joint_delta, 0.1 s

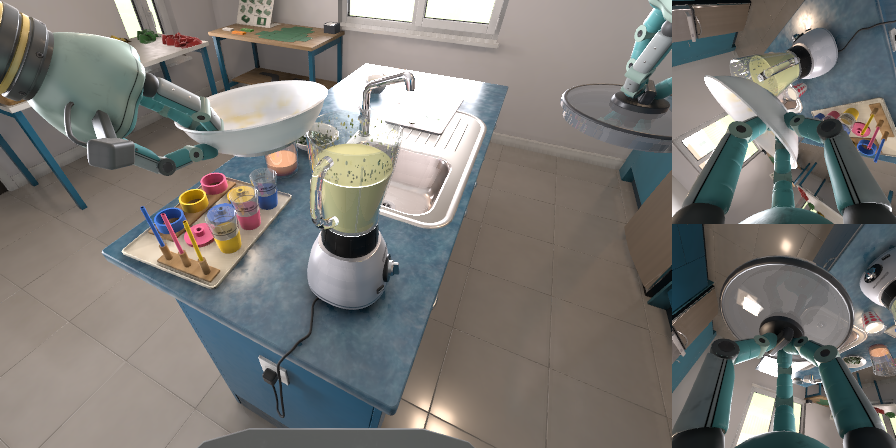R joints 143 49 -114 93 145 -122 19, 501 -368 502, 32 -19 -93, 50 86 0, 4, tips 0 -17 145, 3 5 145, -6 5 145. L joints 94 52 -48 128 128 -102 80, 437 143 463, 50 -52 -69, -65 31 -70, 0, tips 0 7 146, 4 -6 145, -5 -6 146. Torso joints 504. Base. Head 0 43. Camera 109 -2 644, 73 0 -68, 0 -100 0

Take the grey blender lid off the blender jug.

R483426506488508532538543t500536474i463476453m538477455 L416628562495501507328556t497462466i468530459m539525451 B500500500
